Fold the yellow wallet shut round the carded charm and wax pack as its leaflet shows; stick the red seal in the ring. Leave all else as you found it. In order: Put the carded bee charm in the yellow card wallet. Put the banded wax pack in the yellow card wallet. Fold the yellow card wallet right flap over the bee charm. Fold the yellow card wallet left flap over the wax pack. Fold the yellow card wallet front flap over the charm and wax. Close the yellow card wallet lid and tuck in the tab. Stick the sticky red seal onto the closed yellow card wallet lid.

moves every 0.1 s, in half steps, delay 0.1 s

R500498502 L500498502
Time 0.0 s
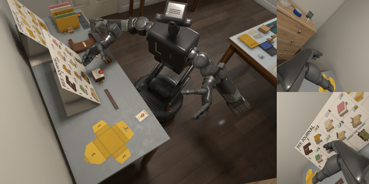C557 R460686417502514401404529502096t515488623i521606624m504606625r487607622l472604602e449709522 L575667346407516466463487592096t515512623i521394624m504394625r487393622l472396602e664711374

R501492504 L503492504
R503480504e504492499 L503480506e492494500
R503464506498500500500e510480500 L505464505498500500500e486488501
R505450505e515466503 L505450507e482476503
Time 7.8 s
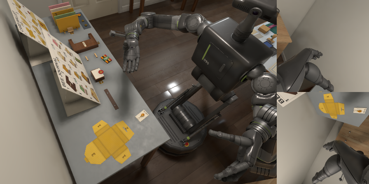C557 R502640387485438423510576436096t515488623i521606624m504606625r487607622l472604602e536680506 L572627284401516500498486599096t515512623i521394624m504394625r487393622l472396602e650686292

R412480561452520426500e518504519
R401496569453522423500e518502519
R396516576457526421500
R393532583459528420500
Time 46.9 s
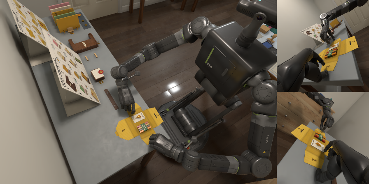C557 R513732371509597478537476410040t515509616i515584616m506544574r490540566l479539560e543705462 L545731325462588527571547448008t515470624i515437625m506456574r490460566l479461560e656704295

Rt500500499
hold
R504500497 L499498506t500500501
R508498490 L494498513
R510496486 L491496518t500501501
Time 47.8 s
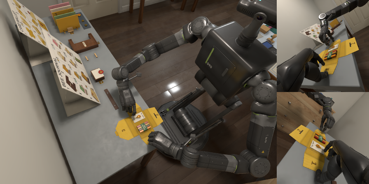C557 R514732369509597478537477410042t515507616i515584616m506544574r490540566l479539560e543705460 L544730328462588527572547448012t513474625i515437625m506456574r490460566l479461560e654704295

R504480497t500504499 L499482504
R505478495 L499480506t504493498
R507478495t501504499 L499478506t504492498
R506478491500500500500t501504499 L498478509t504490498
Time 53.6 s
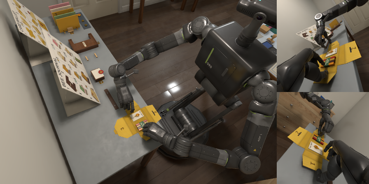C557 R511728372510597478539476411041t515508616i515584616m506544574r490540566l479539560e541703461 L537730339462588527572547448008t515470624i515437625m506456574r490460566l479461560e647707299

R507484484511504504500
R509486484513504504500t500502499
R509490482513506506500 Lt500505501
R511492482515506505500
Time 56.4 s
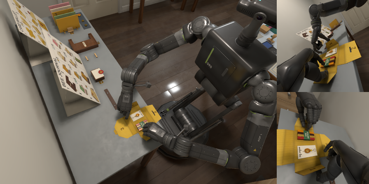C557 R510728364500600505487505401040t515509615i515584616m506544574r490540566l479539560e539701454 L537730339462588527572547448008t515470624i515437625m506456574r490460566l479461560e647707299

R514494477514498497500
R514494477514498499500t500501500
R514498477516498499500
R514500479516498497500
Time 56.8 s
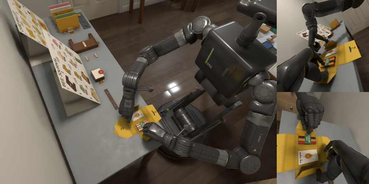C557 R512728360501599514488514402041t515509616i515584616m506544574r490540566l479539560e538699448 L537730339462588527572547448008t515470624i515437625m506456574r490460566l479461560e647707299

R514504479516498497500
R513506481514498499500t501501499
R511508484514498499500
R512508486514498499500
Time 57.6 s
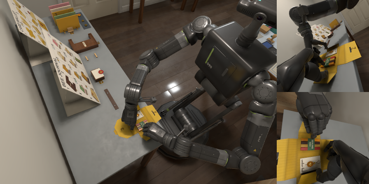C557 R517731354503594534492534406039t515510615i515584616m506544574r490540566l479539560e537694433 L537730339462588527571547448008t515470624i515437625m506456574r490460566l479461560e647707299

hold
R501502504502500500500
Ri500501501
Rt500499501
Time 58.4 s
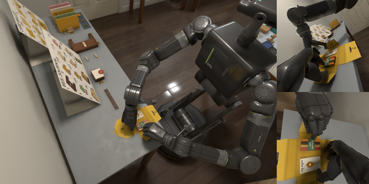C557 R517731354503593536492536407040t515509616i515584616m506544574r490540566l479539560e537693431 L537730339462588528571547448008t515470624i515437625m506456574r490460566l479461560e647707299

R495430519486488499500t501512491i501488491
R496464531477482496500t501511493i501489494
R493490538472478493500t501509498i501491499
R493500538472478493500t501509499
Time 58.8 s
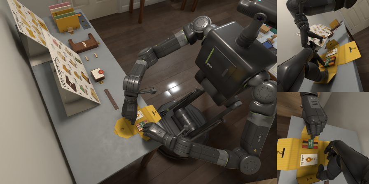C557 R516721358502597526501526403022t516521607i517572608m506544574r490540566l479539560e535692436 L537730339462588528571547448008t515470624i515437625m506456574r490460566l479461560e647707299

R493502538470476493500i501495500
R492504536470476493500t500498499i501496498r500500499l500500499
R492504536470476493500t500496500i500498500r500499500
R492504536472478493500t501500500r500500501
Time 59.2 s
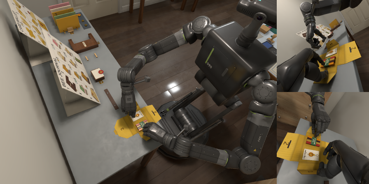C557 R514721364504600506518506402014t517526606i518566607m506544574r490540566l479539559e536697448 L537730339462588527572547448008t515470624i515437625m506456574r490460566l479461560e647707299

R492504536472478493500r500500501
R492504536472478493500t500503500l500500501
R491504536470478493500t500505498i501493497m500500499r500500498l500501499
R492506536470478493500t500501500i500499500m500500501r500500499l500500501
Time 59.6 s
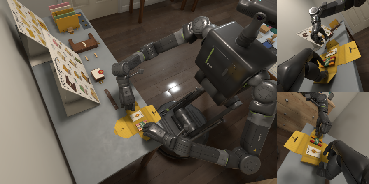C557 R513722370509599488533486407013t518527606i517566608m506544574r490540566l479539559e539701457 L537730339462588527572547448008t515470624i515437625m506456574r490460566l479461560e647707299

R494514532473478495500t500502499i500497499m500499500l501500500
R498524523477480496500t500499501i500503501m500500501r500500501l500500501
R503536507485488497500
R507542495i500502501 Lt500504501
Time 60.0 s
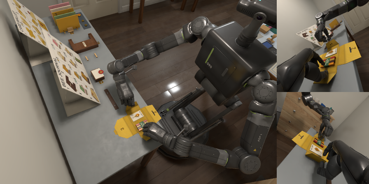C557 R512727375515595471545468417010t518529606i518565607m506543574r490540566l479539560e542705461 L537730339462588527572547448008t515470624i515437625m506456574r490460566l479461560e647707299

R506530491
hold
hold
hold
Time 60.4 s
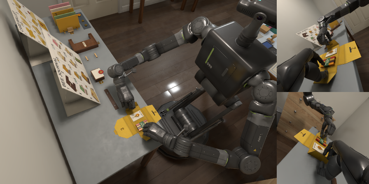C557 R513731374516594471545467417011t518529606i518565608m506544574r490540566l478539560e543706460 L537730339462588527572547448008t515470625i515437625m506456574r490460566l479461560e647707299

R502496502504500501500t500503500i500497500
R502494500507500503500t500505500i500495500
R500494500i500495500
R500496500502500502500i501495500
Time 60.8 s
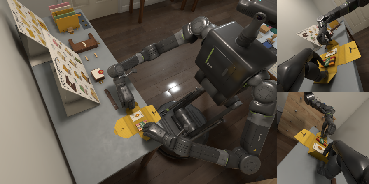C557 R513730374514595474545470416005t518532606i518561608m506544574r490540566l478539560e543705460 L537730339462588527572547448008t515470625i515437625m506456574r490460566l479461560e647707299

Ri501495500
Rt500501500i501495500
Rt500502500i500495500 Lt500505500
Rt500503500i500495499
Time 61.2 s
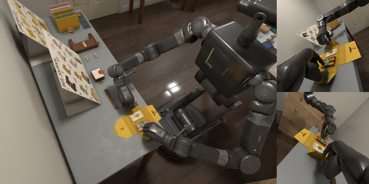C557 R513730374514596474545471416001t518534606i519556608m506544574r490540566l478539560e543705460 L537730339462588527572547448008t515470625i515437625m506456574r490460566l479461560e647707299

Rt500503500i500495499
R502498502502500502500t500504500 Lt500504501
R504494497509500506500i500498500
R505490495518500511500t500499499
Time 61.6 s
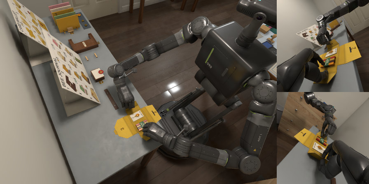C557 R513730374514596475546472416000t518537607i519552608m506544574r490540566l478539560e543705460 L537730339462588527572547448008t515470624i515437625m506456574r490460566l479461560e647707299

R506488491523500512500t501501498i501496498m500500498r500500498l501500498
R506488491523500514500t501502498i501496497m500500497r500500497
R508488490525500514500t500504498i501496497m500500497l501500497
R508488490527500513500m500500497r500500497
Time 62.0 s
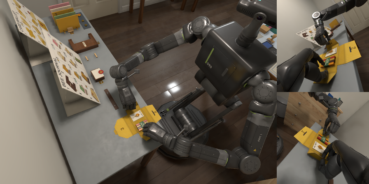C557 R513729373504600492547491412000t518537606i519551607m506544571r490540564l479539558e539701457 L537730339462588527572547448008t515470624i515437625m506456574r490460566l479461560e647707299

R508488488527500515500m500500497r500500497l500500497
R510488486525500514500m500500497r500500497
R510488486516500509500m500500497r500500497l500500498
R510488486m500500497l500501498
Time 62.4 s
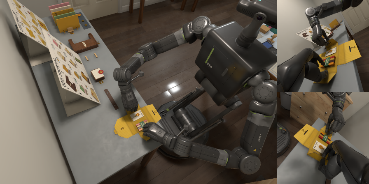C557 R515727370495600509547510412000t518538605i520551607m506544568r490540560l479539555e536697452 L537730339462588527572547448008t515470624i515437625m506456574r490460566l479461560e647707299

R512488486
R512490486i500497499m500501498r500501499l500501498
R511492484
R511494484
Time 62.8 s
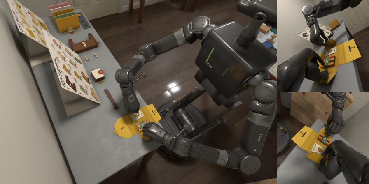C557 R516725368495599509547510412000t517537606i519551608m506544565r490540559l478540553e536697450 L537730339462588527572547448008t515470624i515437625m506456574r490460566l479461560e647707299

R513498483t501504499i501496497r500501499l500501500 Lt500504501
R512500486
R508500490
hold
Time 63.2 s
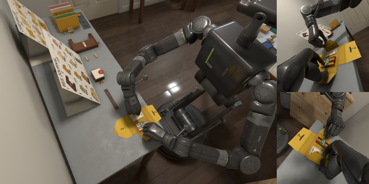C557 R518725365495599509547510412000t517537606i519551608m506545565r490541558l478541552e536697447 L537730339462588527572547448008t515470624i515437625m506456574r490460566l479461560e647707299

Lt500504501
hold
Lt500503501
hold
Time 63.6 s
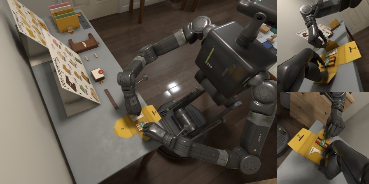C557 R518725364495599509547510412000t518537606i519551608m506545565r490541558l478541552e536697447 L537730339462588527572547448008t515470624i515437625m506456574r490460566l479461560e647707299

hold
R504500497507500503500
R507504493514500508500
R508506488518498511500
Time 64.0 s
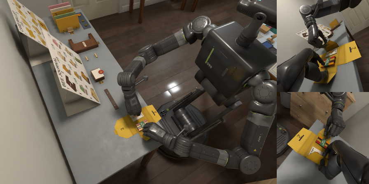C557 R519725364493599513547515413000t518537606i519551608m506545565r490541558l478541552e536696445 L537730339462588527572547448008t515470625i515437625m506456574r490460566l479461560e647707299

R508506488516500509500
R504502497
R496496509498500498500 Lt500504501
R490494522489500494500
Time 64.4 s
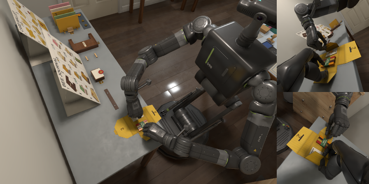C557 R519726363489597520546523414000t518537606i519552608m506545565r490541558l478541552e535694442 L537730339462588527572547448008t515469624i515437625m506456574r490460566l479461560e647707299

R485494527482500491500
R485498529484500491500
R484500532486500492500
R488502523491500496500
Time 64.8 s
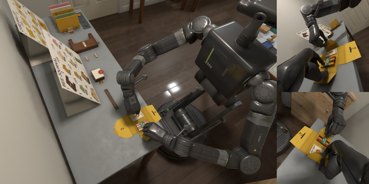C557 R516726367494599511547512413000t518537606i519551607m507545565r490541558l478541552e536696448 L537730339462588527572547448008t515470625i515437625m506456574r490460566l479461560e647707299

R494500513
hold
hold
Ri501496498r499501499
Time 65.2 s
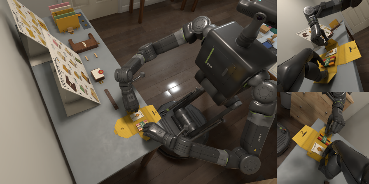C557 R515726369496600507547509412000t518538606i519551607m507545565r490541558l478541552e536697451 L537730339462588527572547448008t515469625i515437625m506456574r490460566l479461560e647707299

R500498498500508500500t500501500i500498499 Lt499505500
R497498496500514500500t500499500i499500500r500499500
R495498495502518500500i500501500r501499501
R495498495502520500500t500498500i500502500
R495498495500520500500t500498500i500503500 Lt500504501
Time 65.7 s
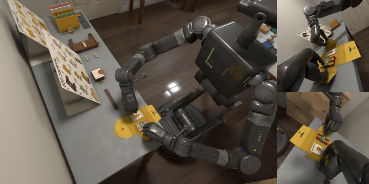C557 R514726369497600509539509408000t518536606i519551608m507545565r490541558l478541552e536698451 L537730339462588527572547448009t515470624i515437625m506456574r490460566l479461560e647707299

R495498495500520500500t500497500i499504500
R495498495500520502500t500492500i499512500m500499504r500500502l501498502
R495498495500520502500t499486500i498515500m500499506r499500504l500498503e499498504
R495498495500520500500t498485501i498518500m500500504r499499503l500499502
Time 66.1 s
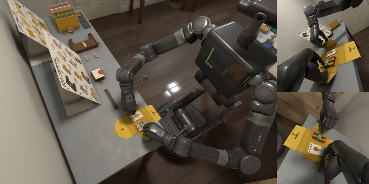C557 R513726368498600509527510404003t518533606i519557608m507544566r491541559l478541553e537698451 L537730339462588527572547448009t515470624i515437625m506456574r490460566l479461560e647707299

R493498495500520500500t497486507i497518504m500500505l500500502 Lt500503501
R495498495500518500500t497486512i498515508m500500504r500500502
R497498494500518502500t499491508r500500502l500500502
R497498494500520500500t499495502i499504504r500500502
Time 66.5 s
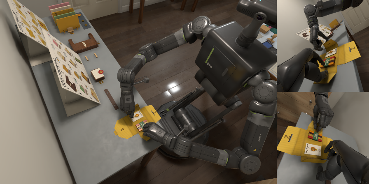C557 R512726366499599510513510401036t514512616i515582614m506544573r490540563l478540556e537698452 L537730339462588527572547448008t515470624i515437625m506456574r490460566l479461560e647707299

R495500497502520500500r500500502l500500502
R493500497502520500500t500500499i500501501r500500502
R495498495500520502500r500500502
R495498495500520502500t501500500m500500501l501500501 Lt500503501
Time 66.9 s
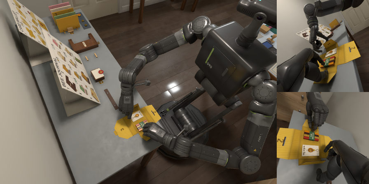C557 R511726365501599511499511401040t514509615i515584616m506544574r490540565l478540558e538699451 L537730339462588527572547448008t515470624i515437625m506456574r490460566l479461560e647707299

R497498496500518500500
R498498498500512500500
Rl500499501
hold
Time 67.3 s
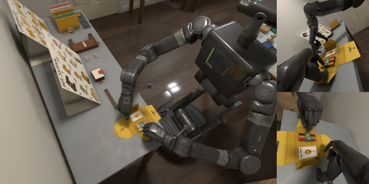C557 R510726364501599511489511401040t515509615i515585617m506544575r490540566l479540559e538700451 L537730339462588527572547448008t515469624i515437625m506456574r490460566l479461560e647707299

hold
R504500489500498500500
R508502478502496500500
R515502471506496499500
R517502472510498500500
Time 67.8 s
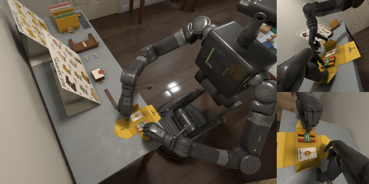C557 R511727362501599511490511401040t515509615i515585617m506544575r490540566l478539560e538699449 L537730339462588527572547448008t515470625i515437625m506456574r490460566l479461560e647707299

R517502472512498500500
R516506475516498499500
R516510479518496499500
R515512481518496499500
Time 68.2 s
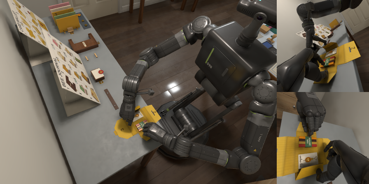C557 R514728356502598522492522403040t515509616i515585617m506544575r490540566l478539560e537696438 L537730339462588527572547448008t515469625i515437625m506456574r490460566l479461560e647707299

R512512486516498499500
R510512488516498499500 Lt500504500
R507510493514498499500
R506506497510498500500
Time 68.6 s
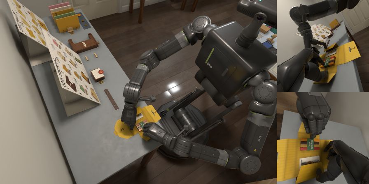C557 R516730354502595532494532405040t515509615i515585617m506544575r490540566l478539560e538694433 L537730339462588527572547448008t515469624i515437625m506456574r490460566l479461560e647707299

R502504502506500501500 Lt500504501
hold
hold
L504482499500494500500
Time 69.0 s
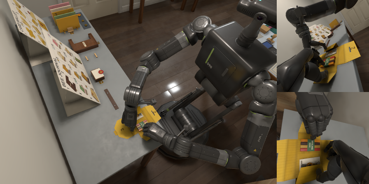C557 R516731353502593536494536407039t515509615i515583616m506544575r490540566l478539560e538693430 L537730339462588527571547448008t515470624i515437625m506456574r490460566l479461560e647707299

L507466493500488500500
Ri500502501 L514458477500488500500t500501500
L524468465t500498500
L529486458t500497499
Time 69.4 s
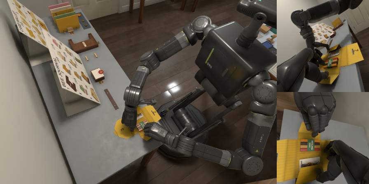C557 R516731353502593536494536407039t515509616i515583616m506544575r490540566l478539560e538693430 L538725337460588525574547453011t515473625i515437625m506456574r490460566l479461560e649706297

Ri500503501 L525506461
L516524475
L506534491
L499528506
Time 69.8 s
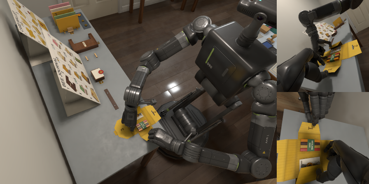C557 R516731353502593536494536407039t515509615i515583616m506544575r490540566l478539560e538693430 L543726329460588525575547453008t515470624i515437625m506456574r490460566l479461560e655703295

L494512513
Ri500504501 L494498513
L494490513e491496496
L493488516
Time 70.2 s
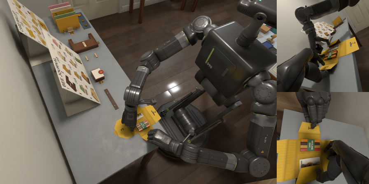C557 R516731353502593536494536407040t515509615i515583616m506544575r490540566l478539560e538693430 L542729331460588525575547453008t515470624i515437625m506456574r490460566l479461560e654705296

L491490518
L489492518
Ri500505501 L490490520
L489484518
